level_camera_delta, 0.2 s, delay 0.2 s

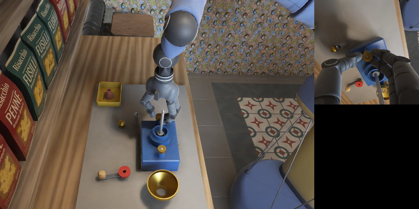R 56 710 629, 0 100 0, 91 0 -41, 22, tips 0 -23 176, 15 21 177, -15 21 177. Camera 843, 5 72 69, 100 -7 0

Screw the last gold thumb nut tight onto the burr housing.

R500501498500407500501t500500500i500500500m500501500
